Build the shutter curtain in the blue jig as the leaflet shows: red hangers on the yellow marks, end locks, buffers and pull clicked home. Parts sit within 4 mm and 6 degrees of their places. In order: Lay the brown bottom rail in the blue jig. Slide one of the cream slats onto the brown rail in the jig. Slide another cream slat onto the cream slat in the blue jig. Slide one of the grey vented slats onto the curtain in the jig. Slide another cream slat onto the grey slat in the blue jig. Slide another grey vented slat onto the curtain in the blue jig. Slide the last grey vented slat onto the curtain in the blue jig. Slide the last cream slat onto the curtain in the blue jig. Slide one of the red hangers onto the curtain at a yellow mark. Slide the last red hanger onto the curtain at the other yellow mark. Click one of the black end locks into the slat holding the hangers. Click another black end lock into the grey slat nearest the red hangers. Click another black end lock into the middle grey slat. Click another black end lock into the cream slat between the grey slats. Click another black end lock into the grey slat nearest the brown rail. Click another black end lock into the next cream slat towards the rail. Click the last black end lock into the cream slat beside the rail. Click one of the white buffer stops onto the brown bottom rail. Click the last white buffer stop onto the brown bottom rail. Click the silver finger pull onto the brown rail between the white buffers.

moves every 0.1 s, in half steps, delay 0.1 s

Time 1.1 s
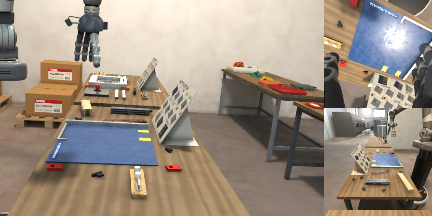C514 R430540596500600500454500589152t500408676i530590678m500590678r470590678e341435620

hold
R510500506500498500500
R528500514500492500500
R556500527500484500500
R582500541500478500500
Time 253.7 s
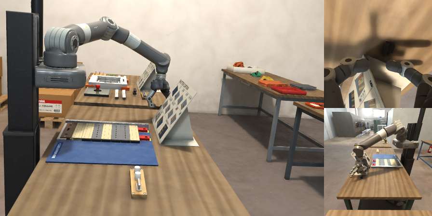C514 R506623750498599488590507542029t500473658i530624657m500525660r470625657e427514715

R520510505504512499500
hold
R502498500
hold
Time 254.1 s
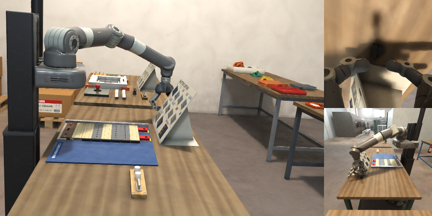C514 R510626752497599489595507531029t500473658i530624657m500525660r470625657e433521714

hold
hold
R498512500
R498528499
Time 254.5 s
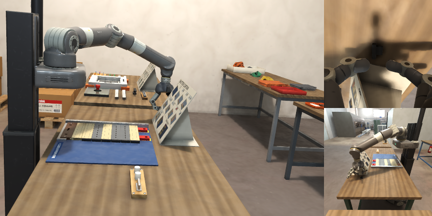C514 R510626752497599490595506532029t500473658i530624657m500525660r470625657e433520714

R498540499
R498542500
R498534500
R500522500
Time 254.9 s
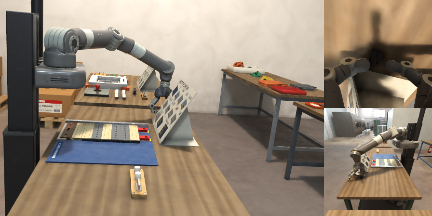C514 R510634752497599489595506532029t500473658i530624657m500525660r470625657e434525714

R502510500
hold
hold
hold
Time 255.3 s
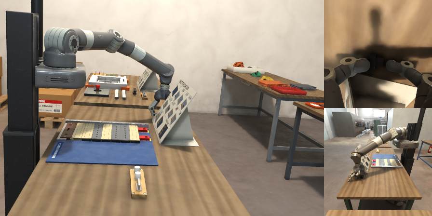C514 R510637752497599490595506532029t500473658i530625657m500525660r470625657e435527713

Rt500505500m500495500
hold
Rm500495500
Rt500503500m500495500
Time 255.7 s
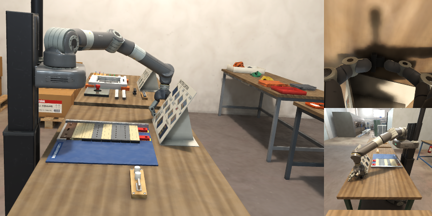C514 R510637752497599490595506532021t500476658i530625657m500521660r470625657e435527713

Rt500503500m500495500
Rt500499500i500498502m500498499r500498502
Ri500495504m500498498r500494505
Ri500494505r500493506
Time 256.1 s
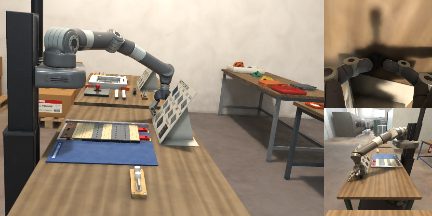C514 R510637753497599490595506532019t500477658i530624657m500520661r470624658e435527713

Rt500502499i500493506m500497498r500494505
Ri500494505m500497499r500495504
Ri500493505r500496503
Ri500492506
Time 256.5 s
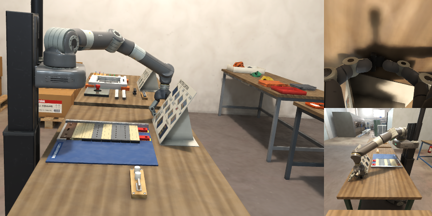C514 R510637753498599490595505532019t500477658i530621660m500519660r470616664e434527713

Ri500494505r500497502
R498504499i500495504
R498496499
R498482499i500493505
R491470498499494502500
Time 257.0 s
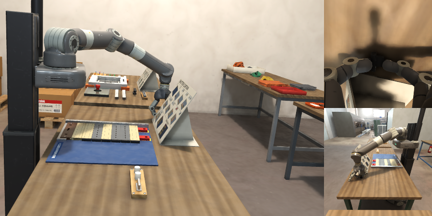C514 R510636752498599490595505532019t500477658i530618662m500519660r470614666e434526714

R479462497498484500500e470468512
R457458492500468500500e447446517
R435452485500452500500e428420516
R419446473498444500500
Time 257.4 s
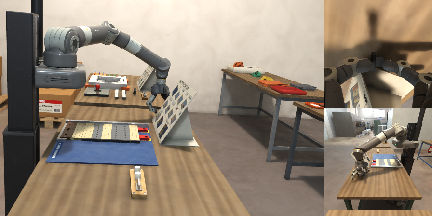C514 R503627751500600490587505548019t500477658i530614665m500519660r470614666e427517716

R407442459498440500500
R409446442498446500500
R418454426496458501500e434402473
R436464409496472501500e449416467
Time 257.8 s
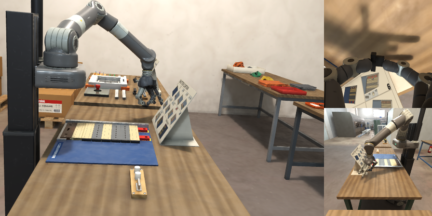C514 R484615741504600491560504580019t500477658i530614665m500519660r470614666e409493714

R451474395496486501500e469426465
R468484386497498503500e487440466
R481492383499506502500e502452468
R493496380498512500500
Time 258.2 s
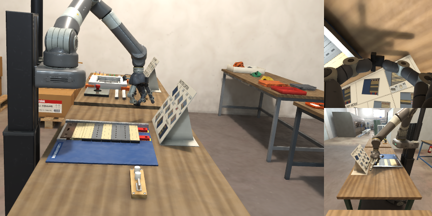C514 R474610717505600491552505585019t500477658i530614665m500519660r470614666e401475706

R501496378498514500500
R503498380498514500500e534468471
R507498381498512500500e538474470
R509498380498510500500e547476466
